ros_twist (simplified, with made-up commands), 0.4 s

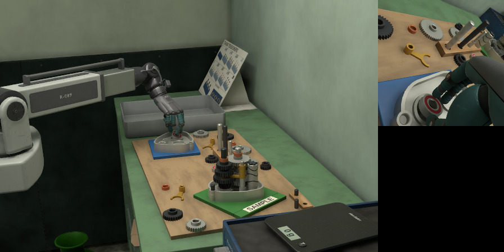R 609 292 75, -1 1 -100, 59 -81 -1, 24, tips 15 29 122, 24 68 123, 6 69 123, -8 31 78, -18 33 71. Base. Camera 305 -1556 695, 18 93 -31, 98 -20 -4

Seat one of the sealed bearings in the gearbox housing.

twist: {linear: {x: 0.008, y: -0.010, z: 0.010}, angular: {x: 0.00, y: 0.00, z: 0.00}}
gripper: {position: 0.021}
thumb: {thumb_x: 0.000, thumb_y: 0.011, thumb_z: 0.000}
index: {index_x: 0.001, index_y: -0.012, index_z: 0.000}
middle: {middle_x: 0.000, middle_y: -0.008, middle_z: -0.001}
ring: {ring_x: 0.000, ring_y: 0.000, ring_z: 0.000}
little: {little_x: 0.000, little_y: 0.000, little_z: 0.000}
cmd_vel: {linear: {x: 0.000, y: 0.000}, angular: {z: 0.000}}
